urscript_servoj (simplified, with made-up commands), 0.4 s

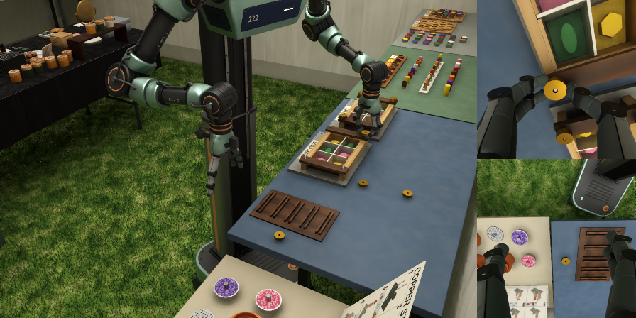R joints -28 33 132 29 -98 -91, 269 -309 192, 0 0 -100, -38 92 0, 126, tips 0 -75 146, 12 74 147, -12 74 147. L joints -30 28 110 25 -78 9, 257 353 73, 0 0 -100, -100 1 0, 20, tips 0 19 145, 12 -18 146, -12 -18 146. Torso joints 931. Base. Camera 1067 -865 881, -67 51 -55, 62 78 -4
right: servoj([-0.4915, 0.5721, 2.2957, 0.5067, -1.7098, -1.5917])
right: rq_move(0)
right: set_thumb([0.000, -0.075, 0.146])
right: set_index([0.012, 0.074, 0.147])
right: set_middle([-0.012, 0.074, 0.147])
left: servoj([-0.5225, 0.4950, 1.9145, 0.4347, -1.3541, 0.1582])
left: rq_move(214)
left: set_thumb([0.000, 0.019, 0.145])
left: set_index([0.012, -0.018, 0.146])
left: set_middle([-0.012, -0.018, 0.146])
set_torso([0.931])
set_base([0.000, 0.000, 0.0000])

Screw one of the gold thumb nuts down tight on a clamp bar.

left: servoj([-0.5180, 0.4999, 1.9079, 0.4418, -1.3531, -0.7751])
left: rq_move(245)
left: set_thumb([0.000, 0.010, 0.142])
left: set_index([0.012, -0.010, 0.144])
left: set_middle([-0.012, -0.013, 0.144])
set_base([0.000, 0.000, -0.0001])
